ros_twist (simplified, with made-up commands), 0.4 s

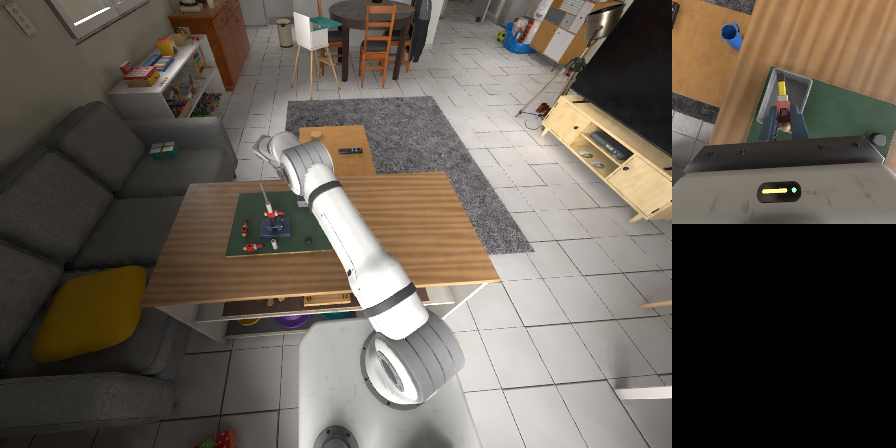R 750 211 894, 18 -46 -87, -93 -37 0, 16. Base. Camera -2 143 1580, 60 -6 -80, -9 -100 0

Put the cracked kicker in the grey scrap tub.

twist: {linear: {x: 0.035, y: -0.036, z: -0.124}, angular: {x: 0.00, y: 0.00, z: 0.00}}
gripper: {position: 0.008}
cmd_vel: {linear: {x: 0.000, y: 0.000}, angular: {z: 0.000}}
